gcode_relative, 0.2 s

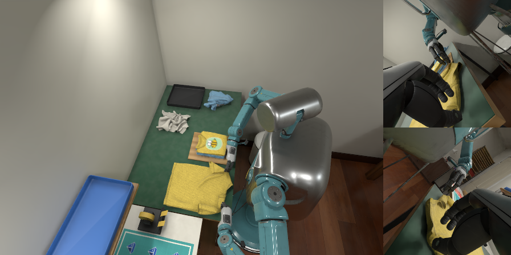R 277 -9 41, 9 41 -91, -24 89 38, 27, tips 15 26 124, 21 68 125, 4 67 125. L 210 246 40, 28 -32 -91, -23 89 -38, 27, tips 15 -26 124, 21 -68 125, 4 -68 125. Base. Camera 164 594 1195, 30 -54 -78, -90 -43 -5

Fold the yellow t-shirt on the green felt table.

T1 G91 G1 X-1.4 Y-0.6 Z4.3 A0.0 B0.0 C0.0 S28.7
T2 G91 G1 X-2.0 Y-0.2 Z3.5 A0.0 B0.0 C0.0 S28.0
